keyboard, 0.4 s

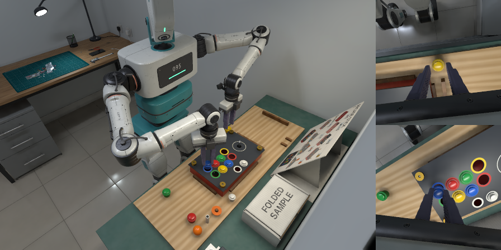R 54 765 616, 0 100 0, 99 0 14, 23. L 184 813 901, 0 100 0, 70 0 71, 39. Base. Camera 1681, -3 67 74, 100 4 0

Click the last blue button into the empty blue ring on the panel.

R> d1 f10 s1 x23 L> f15
